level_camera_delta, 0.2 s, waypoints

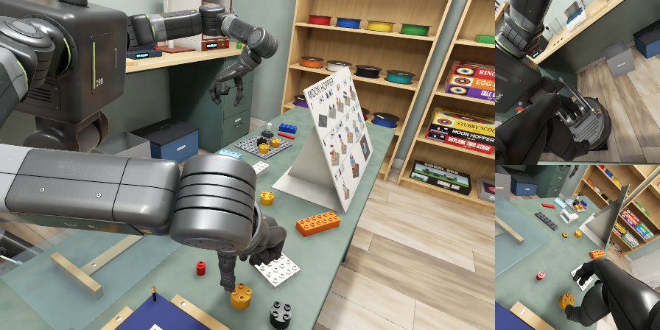R 16 350 304, 0 100 0, 44 0 90, 46, tips 15 16 124, 24 77 125, 6 77 125, -10 40 66, -21 39 59. L -47 291 961, 0 100 0, 98 0 -19, 46, tips 15 -16 124, 24 -77 125, 6 -77 125, -10 -40 66, -22 -40 59. Base. Camera 1173, 4 49 87, 100 -8 0

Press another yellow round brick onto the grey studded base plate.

R501501498500500500501t500499500i500500500m500500500r500500499l500500500 L500500500500500500501t500500500i500500500m500499500r500500500l500500499 B500500500
